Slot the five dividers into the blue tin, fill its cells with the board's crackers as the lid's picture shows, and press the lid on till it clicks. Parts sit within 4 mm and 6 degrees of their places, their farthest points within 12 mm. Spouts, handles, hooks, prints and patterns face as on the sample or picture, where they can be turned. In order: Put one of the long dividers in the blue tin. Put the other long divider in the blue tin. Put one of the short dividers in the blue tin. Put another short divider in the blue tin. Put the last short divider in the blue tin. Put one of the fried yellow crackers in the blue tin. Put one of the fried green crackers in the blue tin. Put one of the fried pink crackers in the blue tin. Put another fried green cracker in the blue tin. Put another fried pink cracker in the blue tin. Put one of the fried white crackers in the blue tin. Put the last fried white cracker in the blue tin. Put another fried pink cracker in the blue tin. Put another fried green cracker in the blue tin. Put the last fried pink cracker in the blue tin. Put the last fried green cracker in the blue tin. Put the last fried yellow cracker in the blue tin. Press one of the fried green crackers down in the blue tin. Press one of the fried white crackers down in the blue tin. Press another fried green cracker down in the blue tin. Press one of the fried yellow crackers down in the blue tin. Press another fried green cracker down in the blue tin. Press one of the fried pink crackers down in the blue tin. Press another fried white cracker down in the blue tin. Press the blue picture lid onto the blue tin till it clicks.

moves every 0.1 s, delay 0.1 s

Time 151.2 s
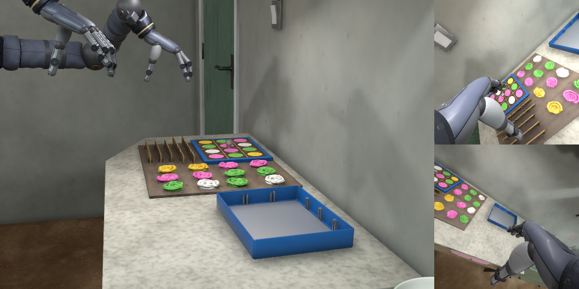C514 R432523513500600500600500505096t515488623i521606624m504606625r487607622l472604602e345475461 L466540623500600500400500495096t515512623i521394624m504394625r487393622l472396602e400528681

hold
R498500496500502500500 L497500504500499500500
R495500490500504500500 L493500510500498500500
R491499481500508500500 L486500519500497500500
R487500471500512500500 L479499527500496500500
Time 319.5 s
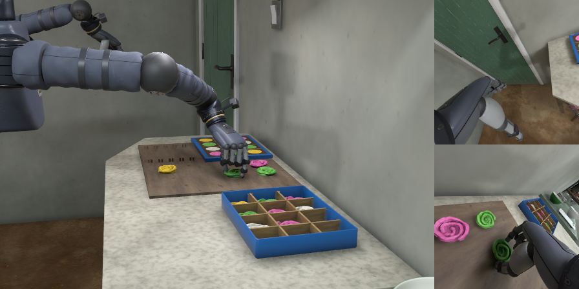C514 R513601590501600500568499427032t515512624i515575625m506544566r490541558l479540553e468528537 L404540728500600500432500427096t515512623i521394624m504394625r487393622l472396602e308511713

R501484499
R504476492
R508471483m500501498r500501499l500501499
R514474469501501499500
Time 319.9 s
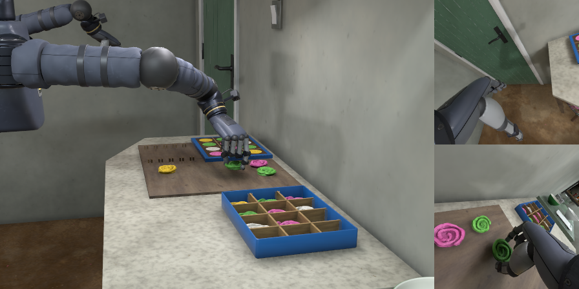C514 R515591587501600500568499427033t515512624i515575625m506544564r490541557l478541552e468523532 L404540728500600500432500427096t515512623i521394624m504394625r487393622l472396602e308511713

R519481458502501498500e496487462
R522490452503501498500r499501499e494491460
R523495451502501498500e492494462
R522499451502501498500e491497465
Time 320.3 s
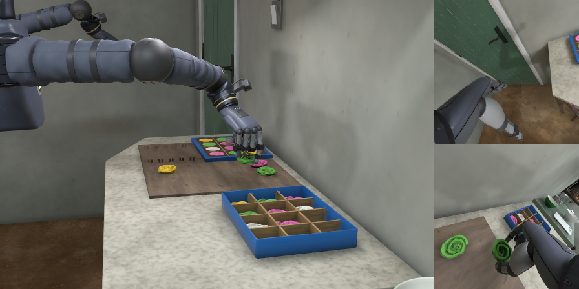C514 R524586567504600503567500425033t515512624i515575625m506545563r490543556l478541551e466519516 L404540728500600500432500427096t515512623i521394624m504394625r487393622l472396602e308510713

R523499452502501497500
R523500451502501497500
R522500451502501498500
R522499451502501498500
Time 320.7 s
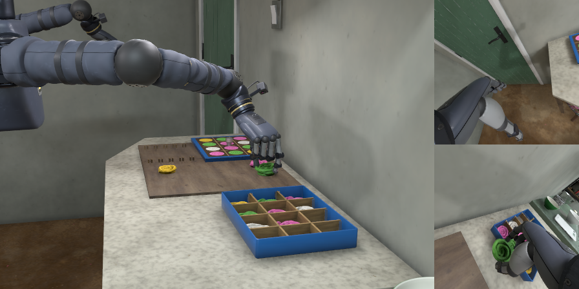C514 R534586546507600506566500424033t515512624i515575625m506545563r489543556l478541551e461520503 L404540728500600500432500427096t515512623i521394624m504394625r487393622l472396602e308510713

R523499451502501497500e490500479
R523500451502501497500e491499482
R522500451502501498500
R522501451502501498500
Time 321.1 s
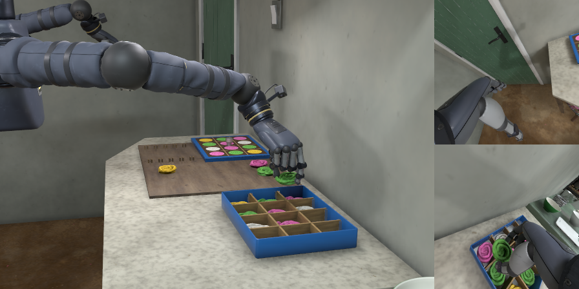C514 R544585525510599509565501424033t515512624i515575625m506545563r489543556l478541551e457520494 L404540728500600500432500427096t515512623i521394624m504394625r487393622l472396602e308510713

R522502452502501497500
R520503457501501497500
R516503464501501498500
R511504476e501501501
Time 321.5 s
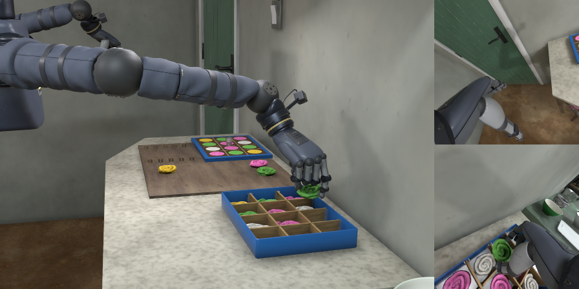C514 R552587506513598512564501423033t515512624i515575625m506545563r489543556l478541551e455523492 L404540728500600500432500427096t515512623i521394624m504394625r487393622l472396602e308510713

R507505485500501499500
R504503493
R501501498500500499500
hold
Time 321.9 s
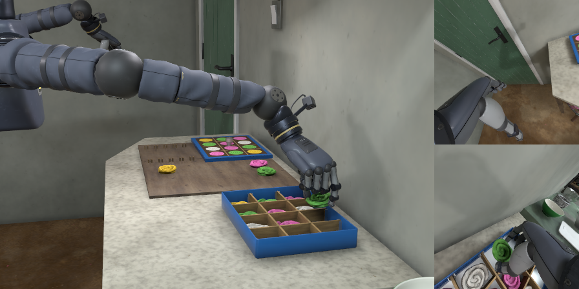C514 R554588502514598512563500422033t515512624i515575625m506545563r489543556l478541551e456523492 L404540728500600500432500427096t515512623i521394624m504394625r487393622l472396602e308510713

hold
R500507500
R500515499
R499518499
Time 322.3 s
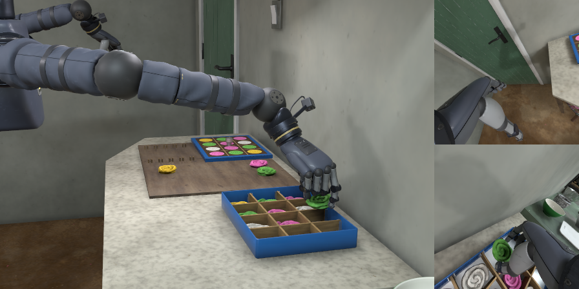C514 R554592502515598512563500423033t515512624i515575625m506545563r489543556l478541551e456525492 L404540728500600500432500427096t515512623i521394624m504394625r487393622l472396602e308510713

R499515499
R500509500
Rt501510499i501491499
Rt500503500i500497500
